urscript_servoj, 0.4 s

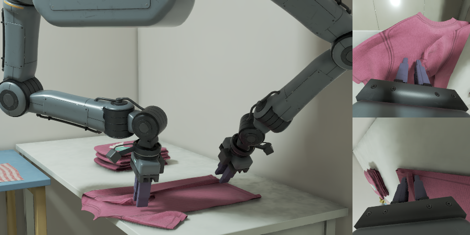R joints 40 48 -97 97 -1 -19 -33, 418 -125 35, 44 50 -75, -50 -56 -66, 20. L joints 10 19 -91 106 1 -98 37, 136 12 30, 17 20 -97, 76 60 25, 20. Torso joints 549. Base. Camera -1094 -524 437, 93 33 -15, 34 -94 0
servoj([0.6960, 0.8457, -1.6949, 1.6999, -0.0217, -0.3240, -0.5845]) # right
rq_move(201) # right
servoj([0.1789, 0.3377, -1.5954, 1.8432, 0.0254, -1.7041, 0.6514]) # left
rq_move(202) # left
set_torso([0.549])
set_base([0.000, 0.000, 0.0000])

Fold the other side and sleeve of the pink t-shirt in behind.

servoj([0.7850, 0.8645, -1.6682, 1.7929, -0.3024, -0.4624, -0.4401]) # right
servoj([0.0696, 0.3573, -1.4600, 1.9126, 0.0217, -1.6667, 0.5402]) # left
set_base([0.000, 0.000, -0.0003])
